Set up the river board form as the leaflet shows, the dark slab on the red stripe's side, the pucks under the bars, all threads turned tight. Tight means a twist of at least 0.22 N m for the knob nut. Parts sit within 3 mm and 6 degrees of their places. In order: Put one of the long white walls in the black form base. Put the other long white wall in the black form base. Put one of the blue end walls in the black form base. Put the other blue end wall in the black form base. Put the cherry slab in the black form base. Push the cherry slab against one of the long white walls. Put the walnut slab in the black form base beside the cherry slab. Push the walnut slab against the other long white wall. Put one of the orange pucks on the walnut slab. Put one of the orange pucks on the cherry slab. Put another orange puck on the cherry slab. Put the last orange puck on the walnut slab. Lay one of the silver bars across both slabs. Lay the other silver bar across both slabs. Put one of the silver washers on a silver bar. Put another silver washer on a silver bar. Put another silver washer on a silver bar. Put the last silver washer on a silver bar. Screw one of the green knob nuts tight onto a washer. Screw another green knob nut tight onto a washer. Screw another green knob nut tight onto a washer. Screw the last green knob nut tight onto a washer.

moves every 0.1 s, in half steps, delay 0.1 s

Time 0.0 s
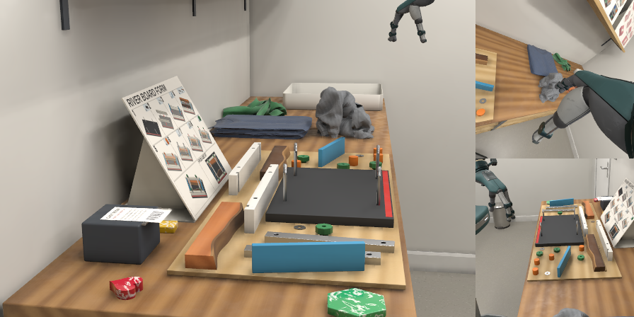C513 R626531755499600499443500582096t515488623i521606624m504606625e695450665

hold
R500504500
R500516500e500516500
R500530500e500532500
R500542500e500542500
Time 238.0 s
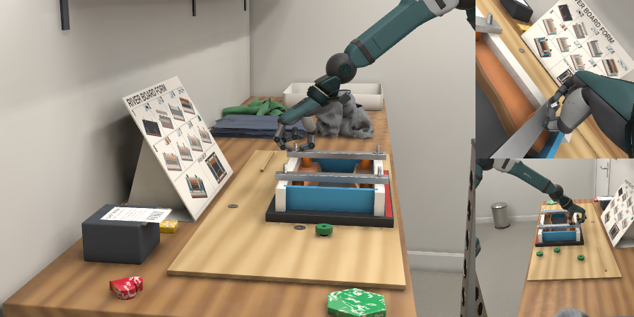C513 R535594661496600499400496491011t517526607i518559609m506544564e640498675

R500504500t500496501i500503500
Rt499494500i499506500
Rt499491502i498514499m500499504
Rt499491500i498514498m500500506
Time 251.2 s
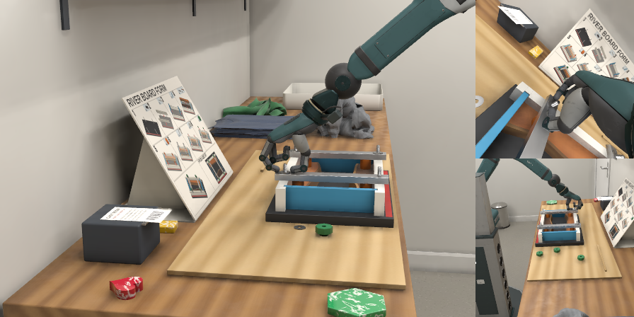C513 R525594607495600500402495520015t517524606i518563608m506545564e627493592

Rt500495500m500499507
Rt500497500i499501499m500500506
R502488494500498500500m500500505
R504468484500496500500
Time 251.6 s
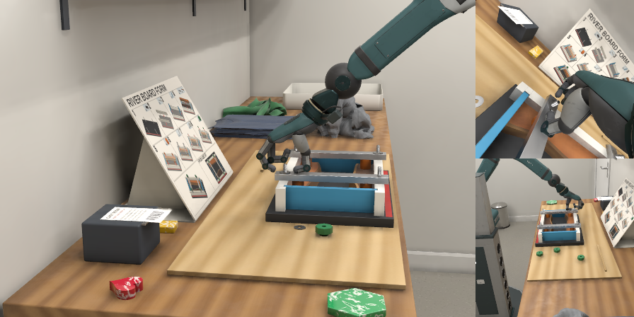C513 R525594607495600500402496520024t516519606i517571608m506543572e627493592

R508466456500492500500t500503500
R515484416501484498500t500505500
R517510393501478496500m500500501
R518532391501478496500
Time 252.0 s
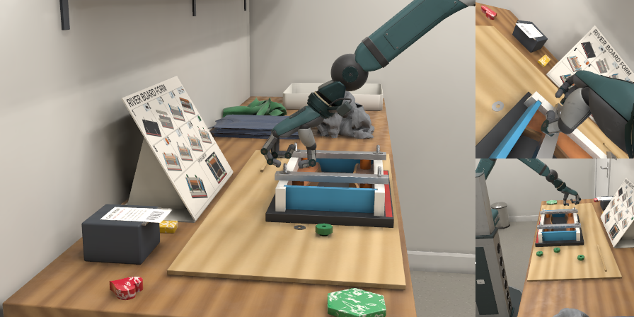C513 R527590594496600500401496511021t516522606i517571607m506543574e631490588

R513550409501482498500
R511564433501488498500
R507566460501492498500
R504560478
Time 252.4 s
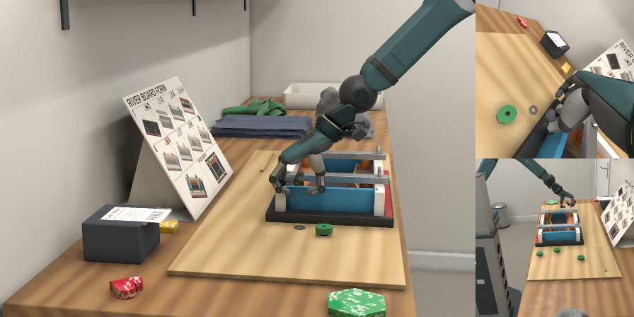C513 R530601578498600500400498499019t516523606i517570607m506543574e628492583

R502542490
R500520496
hold
hold
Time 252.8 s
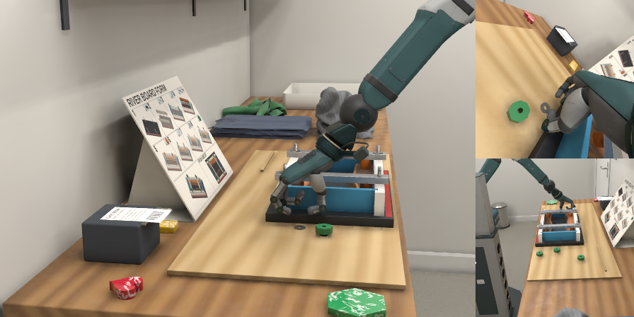C513 R530608576498600500400498498019t516523606i517571607m506543574e623495582

R501516498499500502500t501499500i500501500
R503534499
R502538501t500499500
R500528500
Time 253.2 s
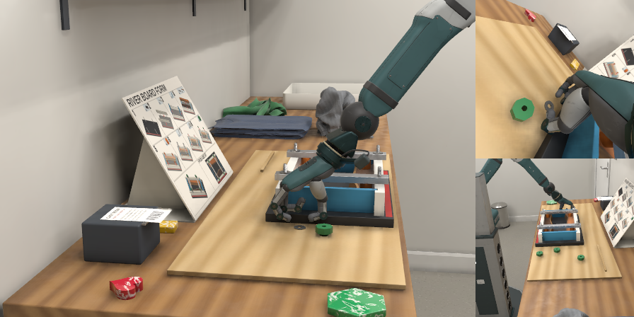C513 R530613576498600500400498498020t517522606i517571607m506543574e621497582

R500516500
hold
hold
Rt501505500i501495500
hold
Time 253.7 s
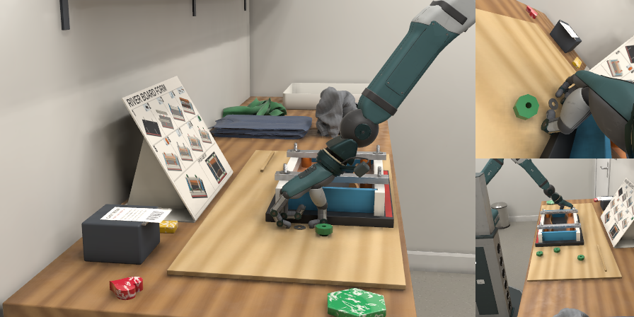C513 R530616576497600500400497498020t517522606i517571607m506543574e619498582

hold
Ri500495500
Ri500495500
Rt499498500
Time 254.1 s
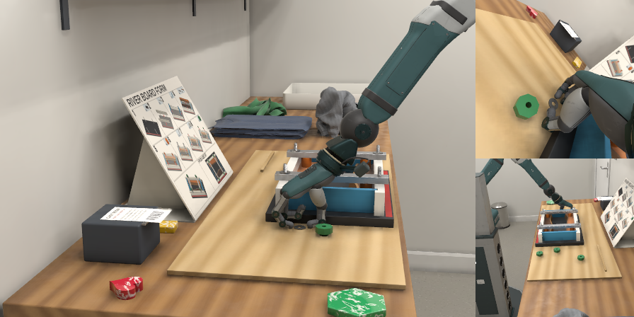C513 R530616576498600500400498498014t517526606i518566607m506543574e619498582

Ri501495500
Ri501495500
Rt500498501
Rt500500501i499500500
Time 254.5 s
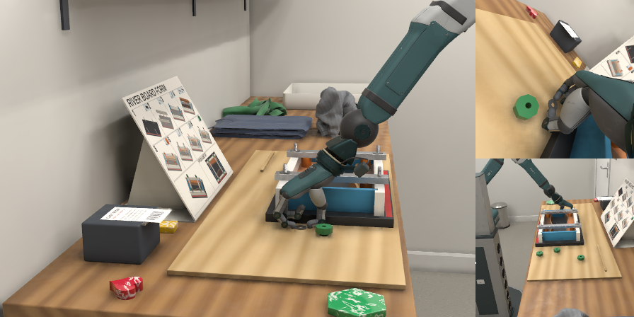C513 R530616576497600500400497498012t517525606i518560608m506543574e619498582

Rt501503500i500499499m500500498
Rm500500497
R500492500t501504499i501497499m500500497
R500472500m500500497
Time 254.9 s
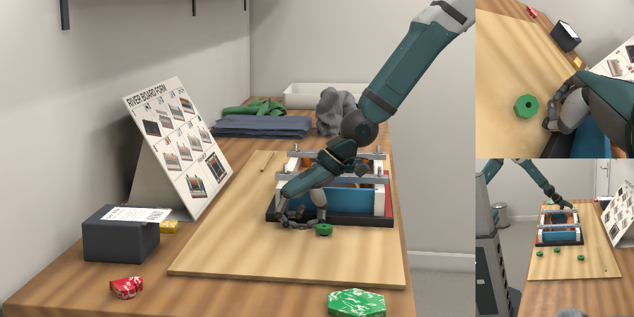C513 R530616576498600500400498498011t517526606i518560607m507543573e619498582

R502450501t500503499i501496498m500500497
R506432502m500500497
R513426505500502500500i500495498m500500497
R524430511
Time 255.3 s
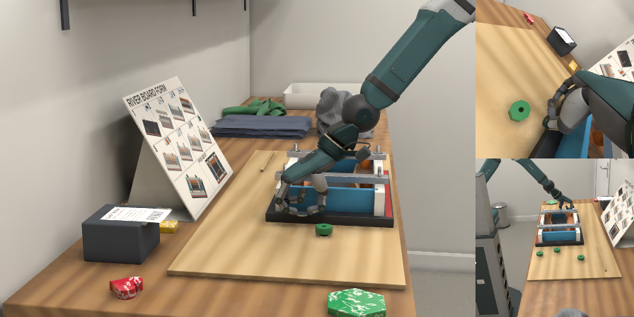C513 R531606576497600500400497498010t517528607i519560608m507543569e625494582

R540440519500504500500m500500497
R558452528500506500500
R572464536501508498500m500501498
R580472542501510498500
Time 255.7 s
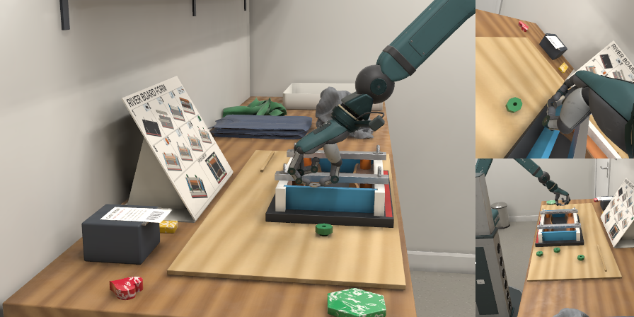C513 R539593580497600500400497501009t518528607i518560608m507544566e638486583

R582476542500510500500
R580478542500512500500
R577480540501512498500
R569484537501510498500
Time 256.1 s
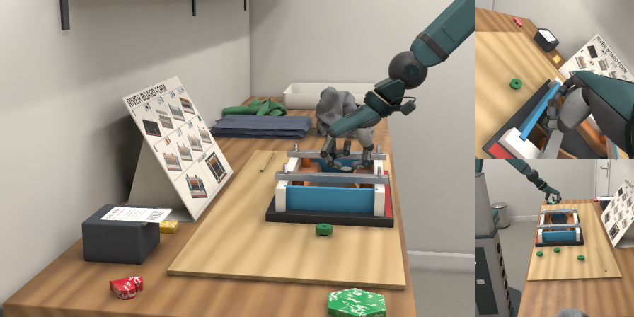C513 R557587589496600500400496509010t518528607i518560608m507544565e656480584

R561490532501510498500
R551496528501508498500
R539506521501506498500
R526516516501506498500t499501499
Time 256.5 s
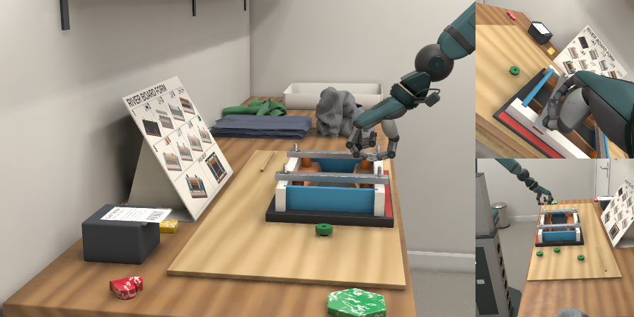C513 R570585595496600500401496516010t518528607i518560608m507544565e669478584

R513518511t499500499i501496498m500500501
R506510507m500500502
hold
Rm500500502
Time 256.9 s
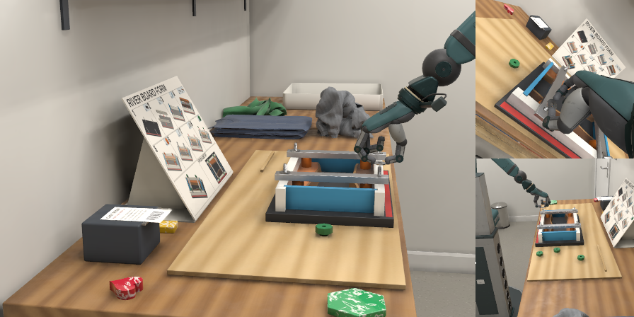C513 R574588597497600500402497519010t517527607i518560608m507544566e670478584

hold
R500500500498502499500
R499500502496506500500
R499500502496506500500
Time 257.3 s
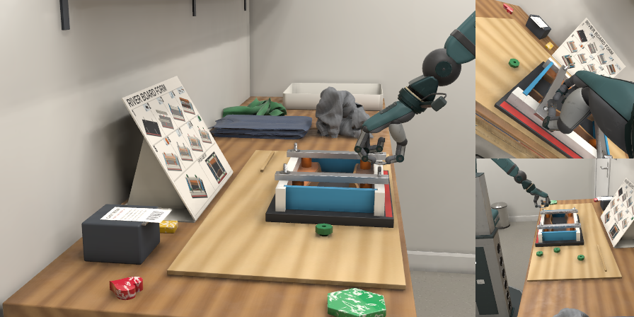C513 R574588597497600499402498520011t517527607i518560608m507544568e670478584

R499500502496506500500
R499498502
R499498502498502499500
hold
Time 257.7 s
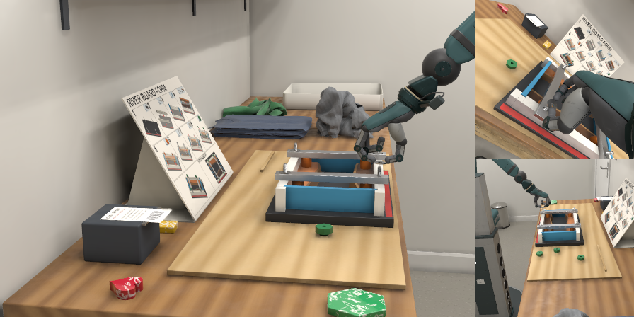C513 R574587598497600497403498523011t517527607i518560608m507544568e670478584

hold
R500504500
R500508500499502502500
R500510500
